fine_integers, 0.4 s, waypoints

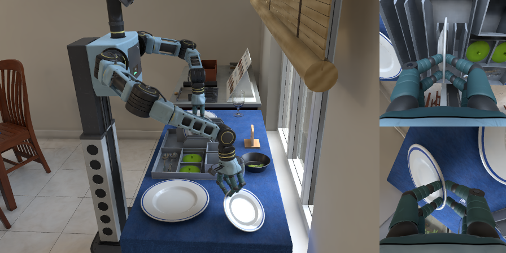R 546 -435 854, 13 -13 -98, -70 69 -19, 1, tips 18 -8 126, 19 9 128, -19 11 128, -19 -6 127. L 389 80 926, 0 4 -100, 0 -100 -4, 0, tips 19 9 127, 19 -6 126, -19 -6 126, -19 9 127. Base. Camera 523 -1453 1591, -11 90 -42, 99 10 -4
54644,-43457,85354,-11725,28248,-2637,119,1846,-838,12620,1857,901,12760,-1857,1072,12815,-1857,-606,12709,38938,8045,92613,-31011,65,25,0,1855,880,12702,1857,-619,12647,-1857,-582,12634,-1857,870,12737,0,0,0

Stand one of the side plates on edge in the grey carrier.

56245,-45090,93591,-12010,28994,-104,0,1848,27,12239,1857,-1105,11605,-1857,-1172,11490,-1857,1650,11323,38958,8011,92646,-31046,66,12,58,1861,-393,11935,1857,542,12102,-1857,794,11969,-1857,-1513,10959,1,2,-1
